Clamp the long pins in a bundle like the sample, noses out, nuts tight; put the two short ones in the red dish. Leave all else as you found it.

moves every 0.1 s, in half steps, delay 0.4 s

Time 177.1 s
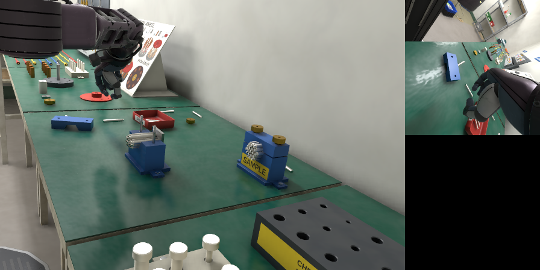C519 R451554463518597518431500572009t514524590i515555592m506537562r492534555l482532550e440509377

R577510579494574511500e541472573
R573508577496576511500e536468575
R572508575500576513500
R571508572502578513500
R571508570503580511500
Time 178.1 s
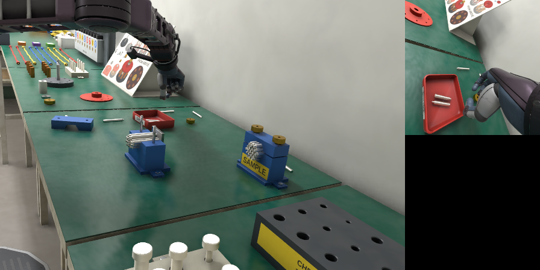C519 R483559496505600498530501595009t514524590i515555592m506537562r492534555l482532550e458499410

R565512564509554505500e497518596
R556512555508542503500e495526585
R536510537504526499500e493520559
R520508522503512499500
R509506510501504498500
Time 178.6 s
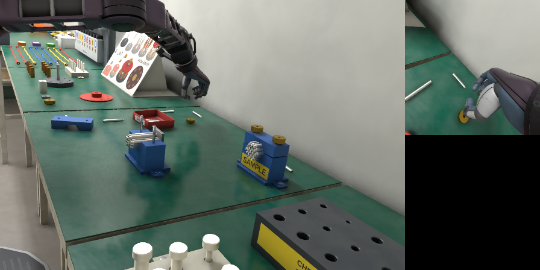C519 R501562514495600504579501562009t514524590i515555592m506537562r492534555l482532550e460499435

R504504506501502498500
hold
R499500502500502500500
hold
hold
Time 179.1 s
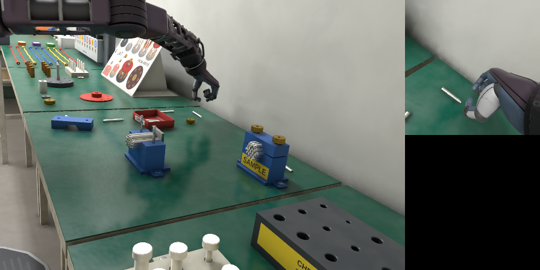C519 R509564521496600507588500548009t514524590i515555592m506537562r492534555l482532550e459504448

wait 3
R496498499
hold
R496496499
hold
hold
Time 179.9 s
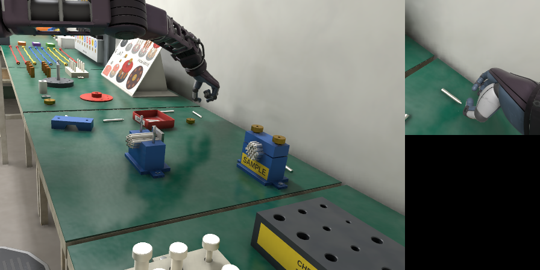C519 R509565522496600508588500547009t514524590i515555592m506537562r492534555l482532550e459504449

hold
R497518503
R496538505
R496554507
R496554505
R494546504
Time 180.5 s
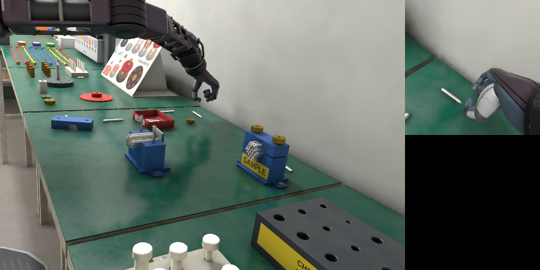C519 R509564521496600508588500547009t514524590i515555592m506537562r492534555l482532550e459504449

R495534503
hold
R498504499
R498500499
hold
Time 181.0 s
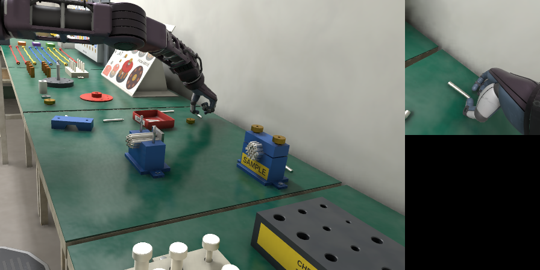C519 R508576522495600508588500547009t514524590i515555592m506537562r492534555l482532550e459511451

hold
hold
Rt500505500i500495500
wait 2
Ri500495500
hold
Rt500501500i500495500
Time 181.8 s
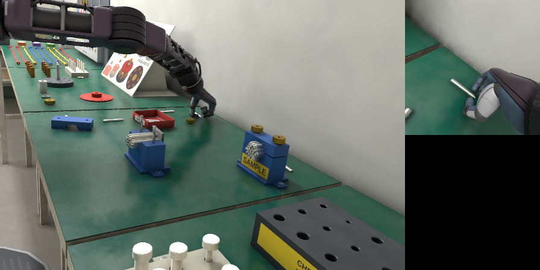C519 R508578523496600508588500547006t514526590i515553591m506537562r492534555l482532550e459512452

Rt500502500i500495500
Rt500503500
Rt501503498i501497498
Rt502511494i502490493m500500498r500500498l501501499
Rt503517488i504484487m500500497l501501498
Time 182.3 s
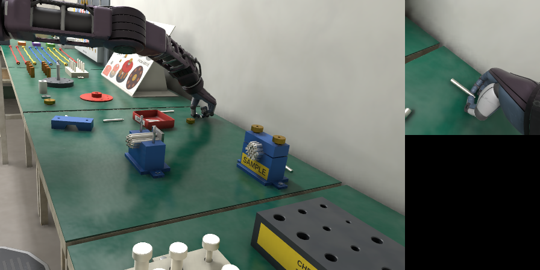C519 R508578522496600508588500547000t514529590i515547592m506537562r492534555l482532550e459512452

Rt503518488i504484487r500500497
R497496501t503519488i503482487m500500497l501500498
R497488501t503518489m500500497r500500498l500500498
R498478499r500500498
R498460499m500500497r500500498l500500498
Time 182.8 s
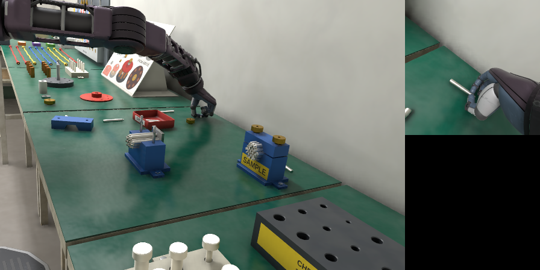C519 R508579522496600508588500547000t515531589i516545591m506537560r492534554l482533548e459512452

R497444501e500464494
R497438501m500500498r500500498l500501498
R497442501m500500498r500501498
R497456501
R497472501
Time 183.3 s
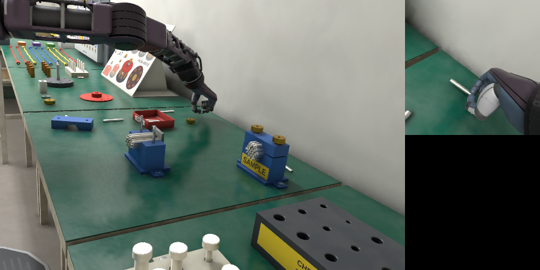C519 R508573522496600508588500547000t515531590i516545592m506537556r492534550l482533545e459510451

R498486499m500501499r500501499l500501499
hold
hold
hold
B500503497
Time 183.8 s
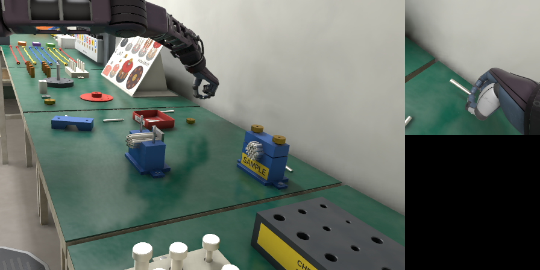C519 R508562523496600508588500547000t515531590i516545592m506537554r492535548l482534544e459503450

B499511488
B499523475
R492496504 B499535463
B498546452
B498554443
B499561436
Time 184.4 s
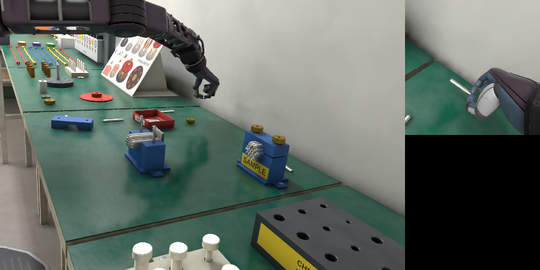C519 R509562521495600508589500546000t515531590i516545592m506538553r492535548l482535543e458503449

B500564433
B499565431
B499563433
B499559437
B499553443
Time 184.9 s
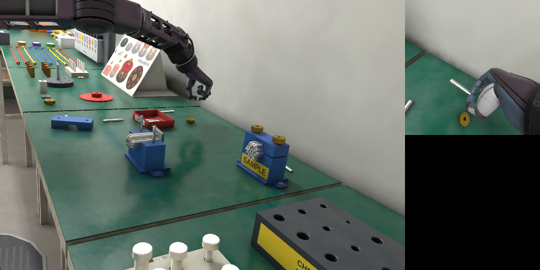C519 R503562511497600508596500529000t515531590i516545592m506538553r492535548l482535543e440503450

B499545452
B499535463
B499524475
B500511488
hold
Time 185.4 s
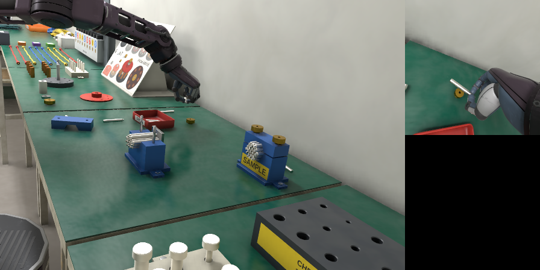C519 R495562499499600509600500504000t515531590i516545592m506538553r492535548l482535543e419503455

hold
Ri504482485r500501499
hold
hold
hold
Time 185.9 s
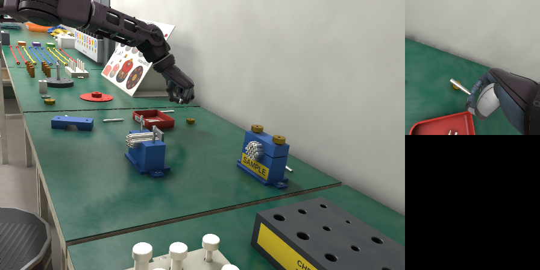C519 R492562496500600509600500496000t515531590i516545592m506538553r492535548l482535543e412503458

hold
R496488494500502500500
R491476482500506500500
R484466454500512500500
R476464428500520500500
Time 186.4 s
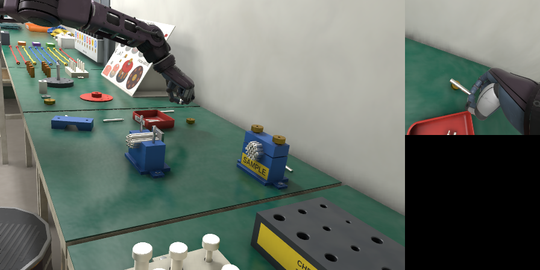C519 R492562496500600509600500496000t515531590i516545592m506538553r492536547l482535543e412503457

R468470401500530500500
R462478382500540500500e457472427
R459482372500548500500
R459484370500550500500
R459486370499552502500
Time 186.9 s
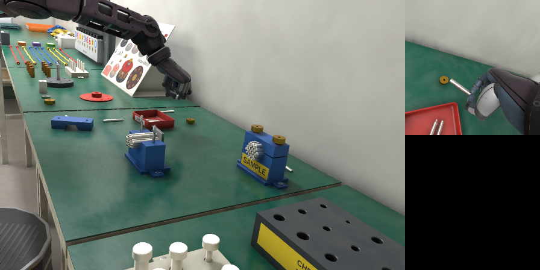C519 R489556485501600509599500486000t515531590i516545592m506538553r492536547l482535543e409499450

R459486370499554502500
R459486372497552501500
R459486370498550499500
R460488373498544499500
R464492380500536500500
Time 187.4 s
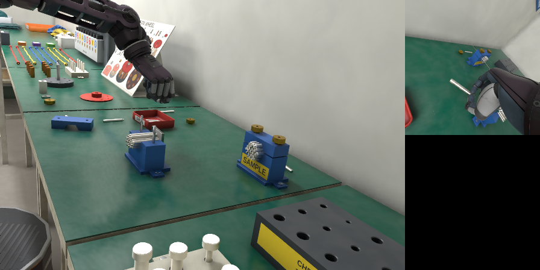C519 R479552452505600508585501447000t515531590i516545592m506538553r492536547l482535543e398495433

R479508404499526502500
R493524432497516501500
R505528468498508499500
R507522492
R507512504
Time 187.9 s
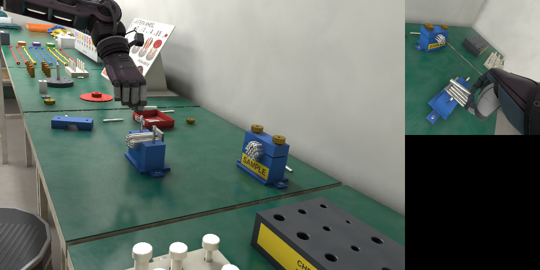C519 R470550421507600506559501419000t515531590i516545592m506538553r492536547l482535543e388497421

R504506506
hold
hold
hold
hold
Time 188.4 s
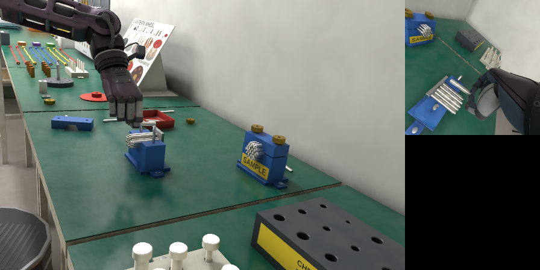C519 R472556414508600505555500416000t515531590i516545592m506538553r492536547l482535543e388500421

hold
R499498504
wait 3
R501508503500502500500t502514493i504485488m500500499
R504518506t501509496i502489491
R504522506t501506498i502491494
R504518506500502500500t500504499i501493495
R501512503t500502499i501495496
R501506504t500502499i501496497m500500501
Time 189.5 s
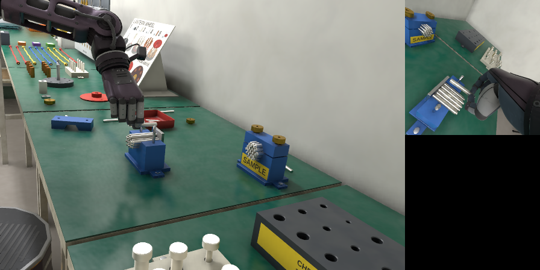C519 R472556415508600505554500416000t515531590i516545592m506538553r492536547l482535543e389501422

R499502504t500502499i501497498m500500502r500499501l500500501
Rt500502499i500498499m500499503r500499502l501499502
Ri500499499m500499504r500499503
Rt500501499r500499503l501499502
Rm500500503r500499503l500499502
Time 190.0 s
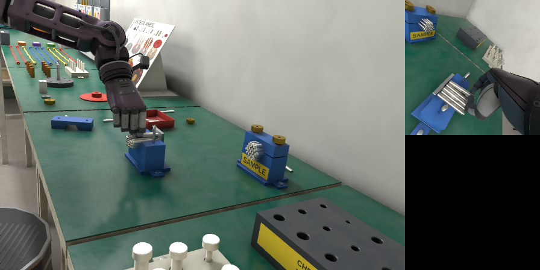C519 R473561416507600505553500415000t514529591i516545591m506538552r492536547l482535543e391502423

Rt500501500m500500503l500499502
Ri500499500r500500502l500500502
R499500502t500501500m500500501r500500501l500500501
Rt500500499i500500499m500500498r500500499l500500499
Rt500498500i500502500m500500498l500500499
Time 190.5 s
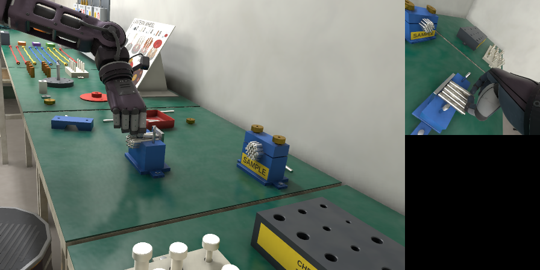C519 R473561416507600505553500415000t514529590i516545591m506537557r492535551l482534546e391503423

Rt500495500i499504500l500500499
R494492500t500495500i499508500m500500501r500500501
R487478500i499507500m500500502l500500501
R477468511500490500500m499500504r500499502l501499502e477482482
R465466535499474502500m499500504r500499502e461478472
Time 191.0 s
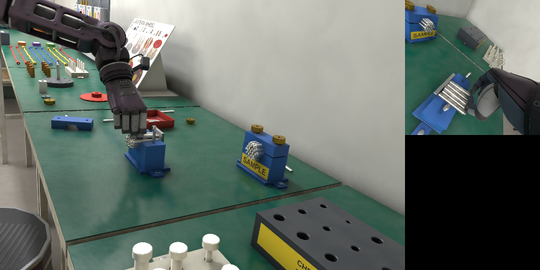C519 R473561416507600505553500415000t514529590i516546591m506537557r492534551l482533546e391503423

R458474556497454501500i500501500l500499502
R456486569497436501500r500500502
R457498570499424502500l500500501
R462502569499418502500
R466502564499416502500l500501501
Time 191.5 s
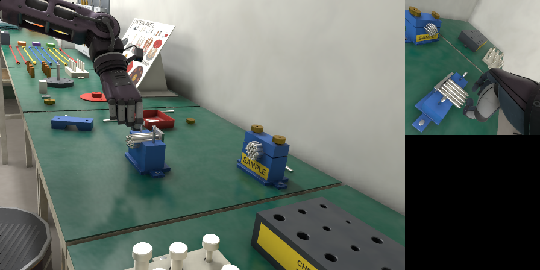C519 R470556418507600505559500420009t514524590i515554591m505536561r492534553l482532548e387500420

R468502563497416501500e470506483
R470504559498416499500
R470504557500416500500
R473502556500418500500
R476502557498416499500
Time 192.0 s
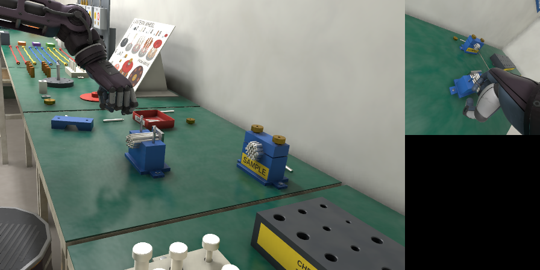C519 R460555435502600506595500470009t514524590i515555591m505536562r492534555l482532549e375502412

R480504559498416499500
R484504560500416500500
R488504561500418500500
R490504562499416497500e549500529
R494504563499416497500e557498538
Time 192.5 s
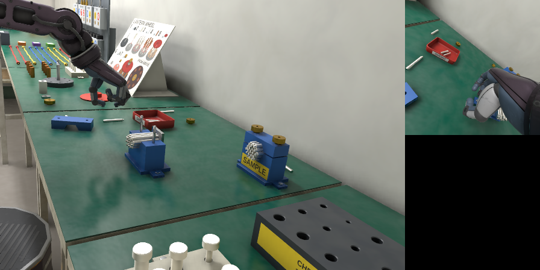C519 R452556449498600504591500541009t514524590i515555591m505536562r492534555l482533550e372504410

R495502566499416497500
R498504569501416498500
R501504572501416498500
R502506575501420498500
R504508577501424496500e570506580
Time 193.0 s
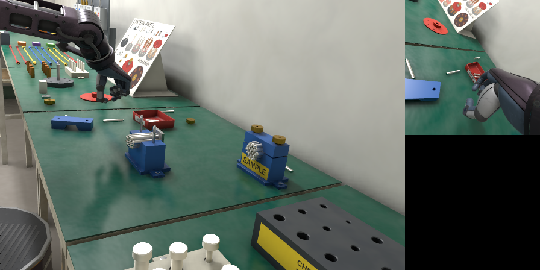C519 R450557464497600501542500591009t514524590i515555591m505536562r492534555l482533550e383504416

R503512573501432496500
R503516566501444498500e548496577
R501520549499462497500e535492560
R501518528499480497500e518494535
R498516512
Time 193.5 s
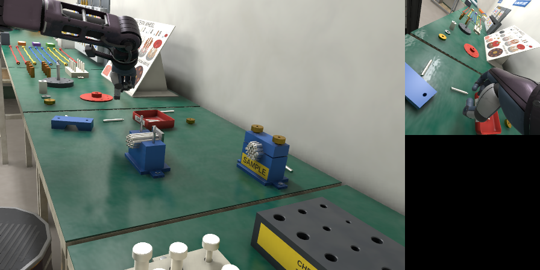C519 R450559482499600500473500596009t514524590i515555591m505536562r492534555l482533550e400507433

R498512506
R499506504500500500500
R499502504
hold
R497500501
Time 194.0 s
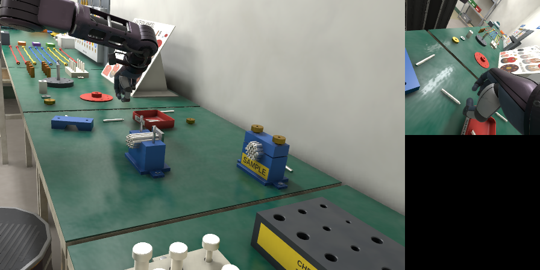C519 R451563492500600500446500584009t514524590i515555591m505536562r492534555l482533550e408506446

hold
hold
hold
R498518499
R498538499
R498552499
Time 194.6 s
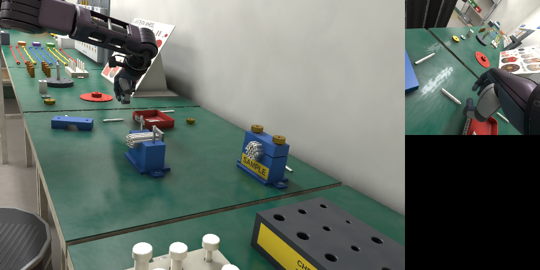C519 R451565492500600500446500584009t514524590i515555591m505536562r492534555l482533550e408507446

R500554500
R497546501
R497534501
R497518501e503502505
Re501498503
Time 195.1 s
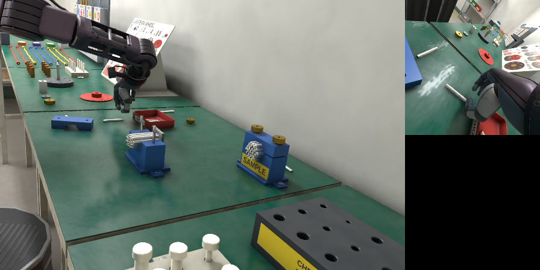C519 R451572492500600500446500584009t514524590i515555591m505536562r492534555l482533550e409511446

hold
hold
hold
Rt500505500i500496501
hold
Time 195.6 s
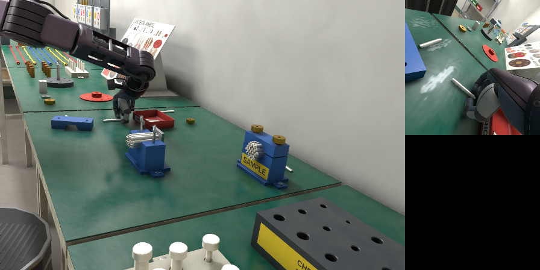C519 R451578492500600500446500584009t514524590i515555591m505536562r492534555l482533550e409514448

hold
Ri500495500
Ri500495500
Rt500496500i501495500
Ri501495500
Ri500495500
